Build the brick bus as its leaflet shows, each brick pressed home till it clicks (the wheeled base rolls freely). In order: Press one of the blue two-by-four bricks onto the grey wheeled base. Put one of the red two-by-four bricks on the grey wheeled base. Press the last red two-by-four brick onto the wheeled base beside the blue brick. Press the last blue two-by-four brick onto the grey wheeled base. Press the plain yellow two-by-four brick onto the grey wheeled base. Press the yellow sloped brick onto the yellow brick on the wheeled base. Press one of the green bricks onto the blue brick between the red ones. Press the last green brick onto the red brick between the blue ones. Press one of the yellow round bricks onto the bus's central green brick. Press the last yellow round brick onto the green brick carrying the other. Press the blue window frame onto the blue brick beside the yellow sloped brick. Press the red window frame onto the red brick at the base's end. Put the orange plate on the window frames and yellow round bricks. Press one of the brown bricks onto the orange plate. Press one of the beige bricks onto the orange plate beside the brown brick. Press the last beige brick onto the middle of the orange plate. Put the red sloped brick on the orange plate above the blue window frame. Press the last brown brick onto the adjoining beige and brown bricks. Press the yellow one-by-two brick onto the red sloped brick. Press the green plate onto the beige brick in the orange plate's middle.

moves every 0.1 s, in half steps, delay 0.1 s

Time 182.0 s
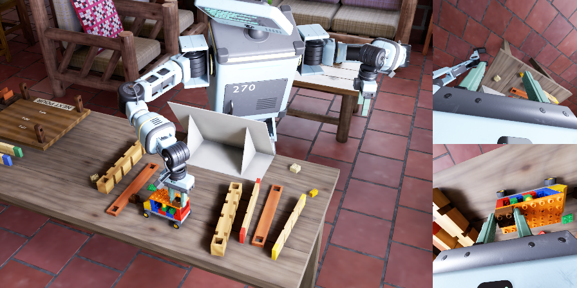C535 R457780559498600501413498549035e418707620 L631730629500600499491499400075e676702685

R498500502500500500507
R497494504 L498502500500500500476
R498488502 L496506499500504500500
R500482502 L492512501500510500500
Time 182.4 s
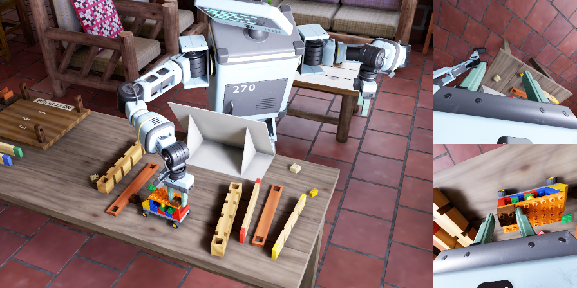C535 R457779560498600501413498549042e417707621 L631730629500600499491499400065e676702685

R500472510 L484522499500520500500
R502458523 L476528500500528500500
R505442539 L469534501500534500500
R507432554500500498500 L467538501500538500500
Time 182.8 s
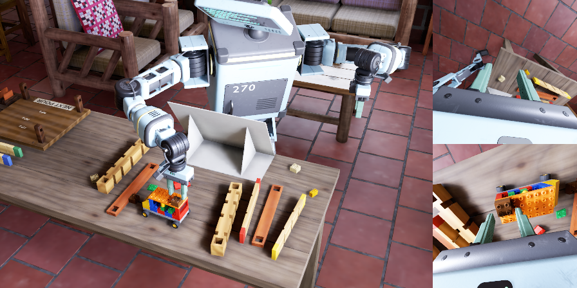C535 R457773562498600501413498549042e415705623 L627734629499600500478499402051e676704684

R507426564e465470537 L467542501500540500500
R508424570 L467542501500540498500
R510424573500500500500 L465540500500538500500
R510424573 L466540498500538500500
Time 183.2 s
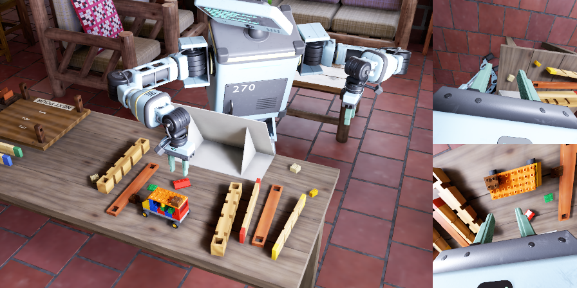C535 R459757575499600501413499549042e408699630 L620742629500600500451500413051e675706681

R510422573500502498500 L465540500500540500500
R508424570500502498500 L467540501500540500500
R507430564 L467540501500538500500
R507442556 L465540500500538500500
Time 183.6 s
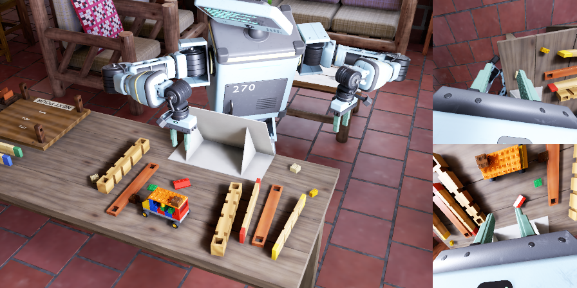C535 R461739592500600500413500549042e402696638 L612752629500600500425500434051e673710676

R505458539 L465540500500540500500
R504474525 L468542499500540500500e488514476
R502488511e501490504 L468540499500538500500
L465538500500538500500
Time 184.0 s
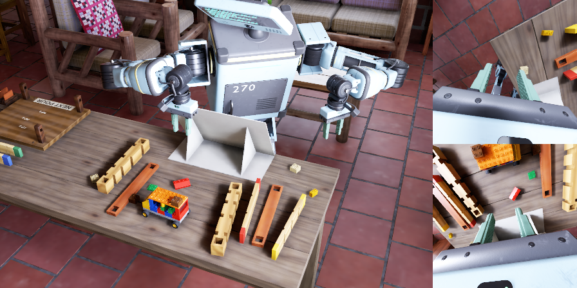C535 R463731600500600500413500549042e401694640 L605761629500600500409500458051e670714671

R500500500 L465538500500538500500
R500504500500500500500 L465542500500540500500
R500502500 L468540499498540500500
L467540501500538500500
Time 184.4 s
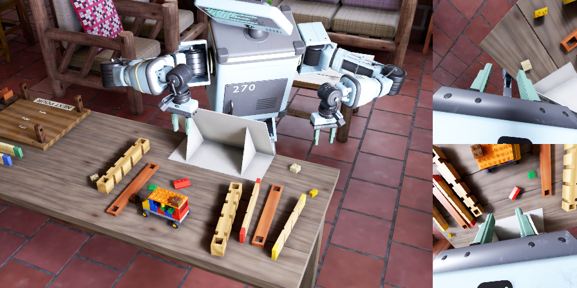C535 R463730600500600500413500549042e401693641 L598769629500600500401500486051e666719665

L465540500500538500500
R500500500 L465540500500540500500
L467540501500540500500
L467540501500538500500
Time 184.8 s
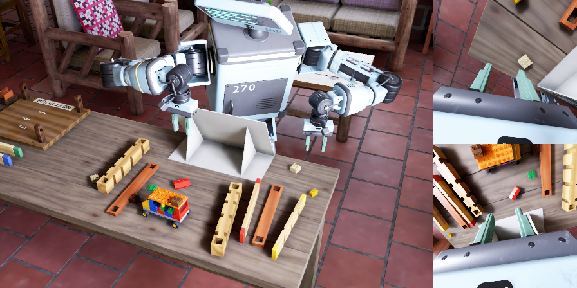C535 R463730600500600500413500549042e401693641 L591778629500600500401500516051e662724660

L465540500500538500500
L465538500498538500500
L465540500500540500500
L467538501500540500500e475514478
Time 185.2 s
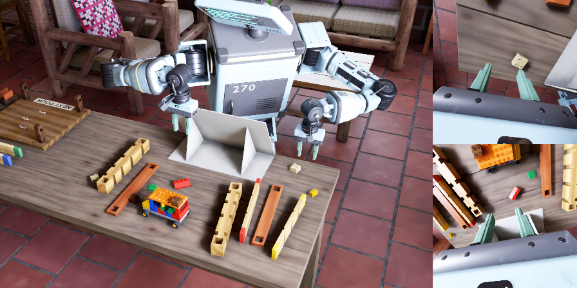C535 R463730600500600500413500549042e401693641 L583786629500600500410500543051e657729655

L470534499500534500500e477510478
L474530500500530500500
L482524501500522500500
L488516500500514502500
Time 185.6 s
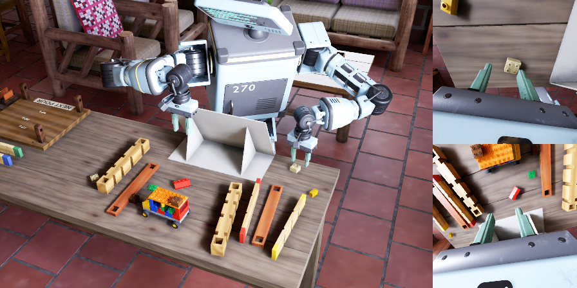C535 R463730600500600500413500549042e401693641 L577793630501600500423500564051e651732650

L494510501
L498508500500502500500
L500506500
hold
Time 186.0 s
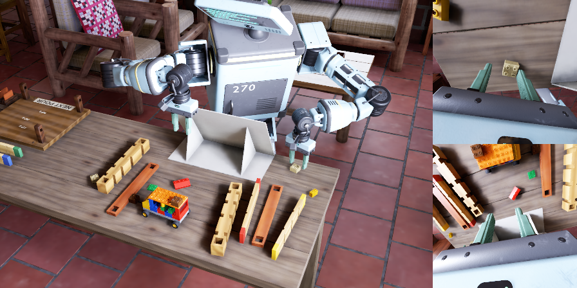C535 R463730600500600500413500549042e401693641 L576796629500600500426500568051e650734650

hold
hold
L496504511500498500500
L493512519500496500500
L493524519500496500500
